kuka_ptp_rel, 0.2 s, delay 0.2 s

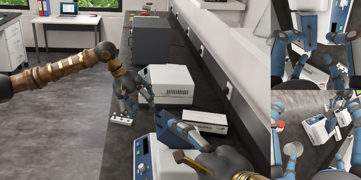R joints 87 35 -61 132 94 -95 51, 522 -272 1360, 33 77 -54, 94 -34 8, 195, tips 0 -110 179, 109 0 179, 0 109 179, -109 0 179. L joints 42 56 -68 96 58 -80 41, 818 135 1222, 37 -37 -85, -92 -8 -37, 77, tips 0 49 179, 48 0 179, 0 -48 179, -48 0 179. Torso joints 595. Camera 112 -500 1795, 64 62 -46, 71 -71 3

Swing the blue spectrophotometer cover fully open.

R: PTP_REL {A1 0.02, A2 -0.01, A3 0.00, A4 0.08, A5 0.01, A6 -0.01, A7 0.04}
L: PTP_REL {A1 -1.71, A2 -0.08, A3 0.15, A4 -2.66, A5 -0.48, A6 1.43, A7 -0.74}
L: GRIP(47.9)
L: SET_thumb({thumb_x 0.0, thumb_y -6.4, thumb_z 0.0})
L: SET_index({index_x -6.4, index_y 0.0, index_z 0.1})
L: SET_middle({middle_x 0.0, middle_y 6.4, middle_z 0.1})
L: SET_ring({ring_x 6.4, ring_y 0.0, ring_z 0.1})
